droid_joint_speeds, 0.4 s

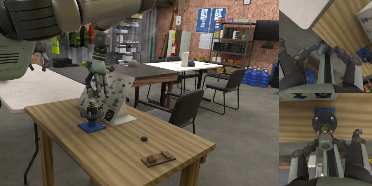R joints 107 23 -112 105 -71 24 -85, 450 -78 181, -21 4 -98, -23 -97 1, 35, tips 0 -27 144, 23 83 144, 0 26 146, -23 80 144. L joints 133 55 -133 120 -73 17 -98, 454 321 234, -1 0 -100, 41 -91 -1, 47, tips 0 33 145, 23 -102 129, 0 -32 147, -23 -102 129. Torso joints 655. Base. Camera -287 -749 459, 84 48 -27, 51 -86 6

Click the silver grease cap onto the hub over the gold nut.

[-0.01, -0.01, 0.00, -0.02, 0.00, 0.00, 0.00, 0.84, 0.000, 0.000, 0.000, 0.000, 0.000, 0.000, 0.000, 0.000, 0.000, 0.000, 0.000, 0.000, 0.00, 0.00, 0.00, 0.00, 0.00, 0.00, -0.01, 0.62, 0.000, 0.000, 0.000, 0.000, 0.000, 0.000, 0.000, 0.000, 0.000, 0.000, 0.000, 0.000, 0.000, 0.000, 0.000, 0.000]
